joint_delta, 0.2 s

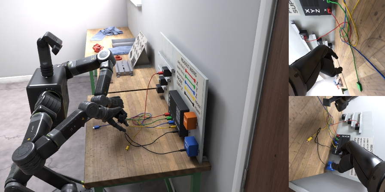R joints 139 103 -119 139 84 -54 -45, 379 -328 192, 67 -24 -71, 34 94 0, 19, tips 15 23 124, 15 71 125, 7 43 74, -10 40 66, -22 39 59. L joints 110 -8 -116 108 80 -115 95, 359 52 95, -4 78 -62, -100 -5 0, 20, tips 15 -22 124, 15 -71 125, 6 -43 74, -10 -40 66, -21 -39 60. Torso joints 294. Base. Camera 305 -1442 908, 14 89 -44, 99 -17 -3

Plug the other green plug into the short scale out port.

R500500501500501499500501t500500500i500500500m500500500r500500500l500500499 L511504480496583500574499t500500500i500501500m500500500r500500500l500500500 B500500500
